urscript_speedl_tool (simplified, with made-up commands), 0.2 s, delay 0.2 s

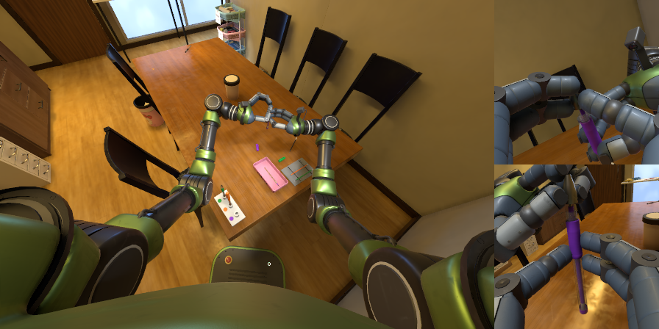R 102 485 564, -85 -1 53, 53 4 85, 5, tips 0 -12 145, 12 10 146, -12 10 146. L 101 428 568, 94 -20 26, 33 46 -82, 0, tips 0 10 129, 12 -6 130, -12 -9 131. Base. Camera 741, 0 84 54, 100 0 0

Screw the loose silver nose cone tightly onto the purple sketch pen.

right: speedl(in_tool([0.000, 0.000, 0.000, 0.00, 0.00, 0.00]), a=5)
right: rq_move(255)
right: set_thumb([0.000, 0.000, 0.000])
right: set_index([0.000, 0.000, 0.000])
right: set_middle([0.000, 0.000, 0.000])
left: speedl(in_tool([-0.001, 0.001, -0.003, 0.00, 0.00, 0.00]), a=5)
left: rq_move(255)
left: set_thumb([0.000, 0.000, 0.000])
left: set_index([0.000, 0.000, 0.000])
left: set_middle([0.000, 0.000, 0.000])
set_base([0.000, 0.000, 0.00])
